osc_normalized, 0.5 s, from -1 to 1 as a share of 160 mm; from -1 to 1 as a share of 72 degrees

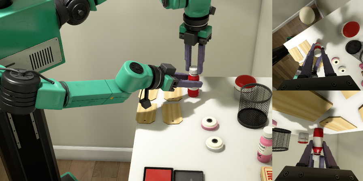R 398 398 53, 17 89 -42, -98 19 0, 32. L 397 396 100, 0 0 -100, 94 34 0, 25. Camera 1071 -326 763, -64 48 -60, 63 77 -5

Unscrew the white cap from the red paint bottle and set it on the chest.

[0.000, 0.000, 0.000, 0.000, 0.000, 0.000, 0.50, -0.002, 0.002, 0.006, 0.002, -0.004, 0.825, 0.64]
